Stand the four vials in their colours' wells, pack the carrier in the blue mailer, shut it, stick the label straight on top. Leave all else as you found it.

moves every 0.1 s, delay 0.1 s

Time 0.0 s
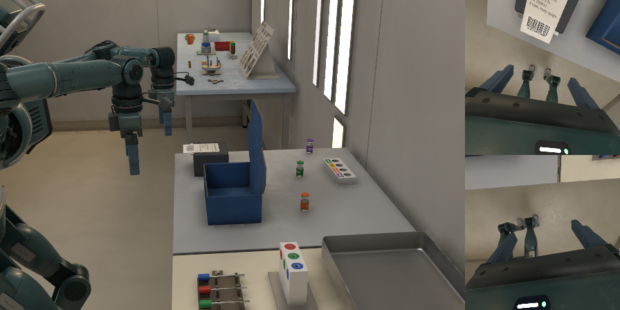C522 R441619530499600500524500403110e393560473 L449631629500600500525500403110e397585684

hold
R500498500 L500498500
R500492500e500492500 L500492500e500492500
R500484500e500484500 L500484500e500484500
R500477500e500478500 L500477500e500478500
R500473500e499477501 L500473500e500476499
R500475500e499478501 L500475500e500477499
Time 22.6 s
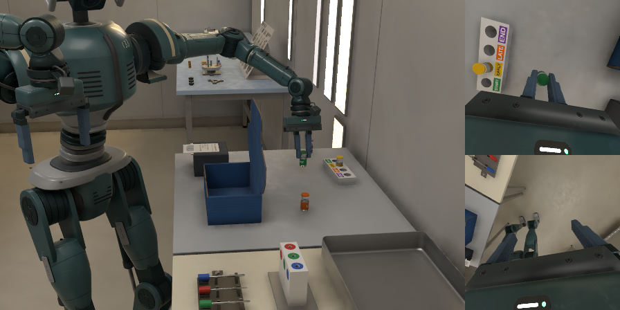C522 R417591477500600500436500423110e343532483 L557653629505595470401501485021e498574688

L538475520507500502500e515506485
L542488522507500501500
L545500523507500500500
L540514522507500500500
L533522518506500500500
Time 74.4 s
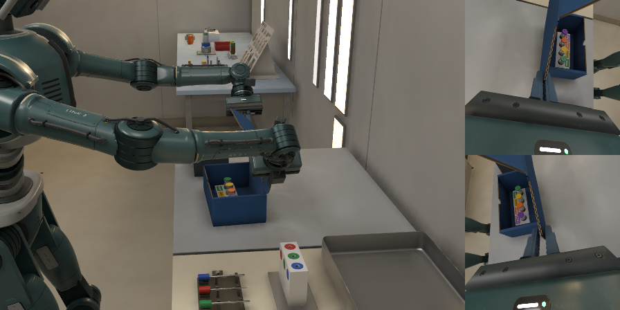C522 R521635543492571570599497513013e455587480 L511635618509571430400504491003e431594652

hold
R500500500500500500497
hold
R500500500500500500497
hold
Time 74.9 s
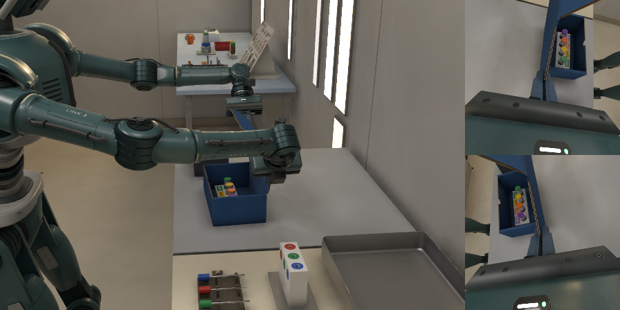C522 R521635543492571570599497513003e455587480 L511635618509571430400504491003e431594652

hold
R500500500500500500507
hold
hold
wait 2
R498500499500504500500 L499500500500494501500
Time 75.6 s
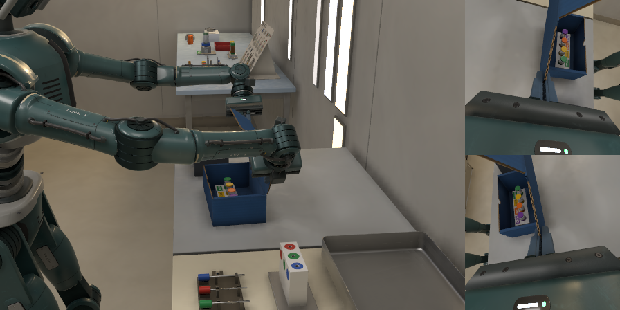C522 R521635543493571570599497513003e455587480 L511635618509571430400504491003e431594652

R496501499500509500500e494498475 L497501499499486501500
R493501500500514500500e489499466 L494501499499482501500
R492501500500517500500e486500464 L492501498499481500500
R492500501501518500500e486499467 L492501497500481500500
R491500501501519500500e489494472 L491501496500481500500
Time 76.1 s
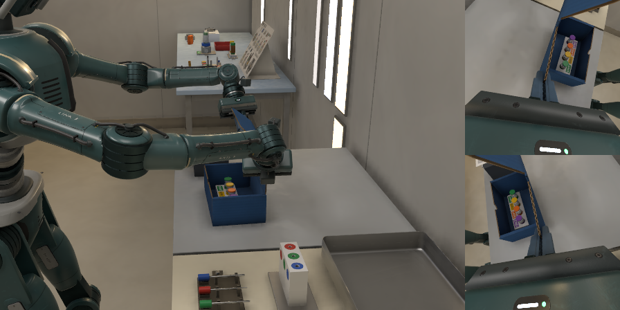C522 R519635542506571570600497495003e451587468 L509635618524570433405503468003e421598662

R491500502501519501500 L492501496499481501500
R492500503501519501500 L492501495499481501500
R492500503500518501500 L493501495499482500500
R492500504500519500500 L493502494499482500500
R492500505501519501500 L494502493499481501500
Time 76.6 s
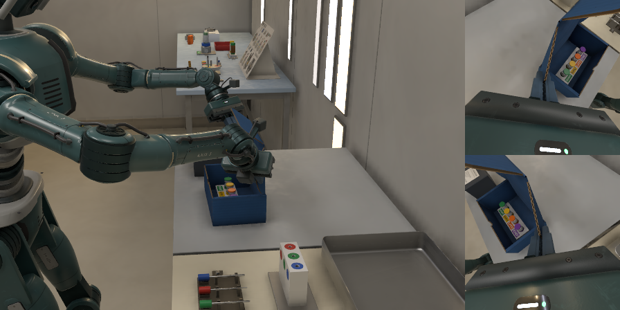C522 R515635543529570565592497462003e445583456 L505635616546570445421503438003e409600671

R492501505501519501500 L494502493499481501500
R493500506501518501500 L495502493499481501500
R493500507501518501500e503497504 L495502492499481501500
R494501507501518501500 L496502492500481501500
R494501508501518501500 L497502492500482500500
